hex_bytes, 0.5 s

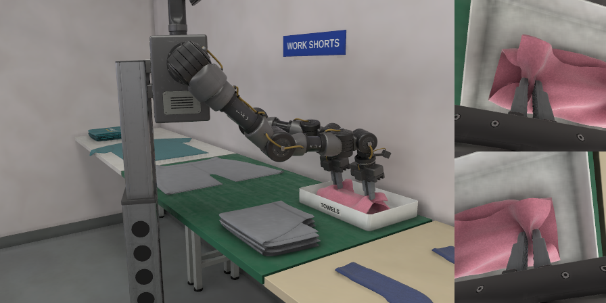R 493 486 1436, 19 98 11, 50 0 -87, 9. L 415 487 1571, 20 97 11, 50 0 -87, 9. Base. Camera 566, -1 21 98, 100 3 0

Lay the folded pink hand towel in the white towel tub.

7E07FB880800800800F187E080587F800800800F31800800800
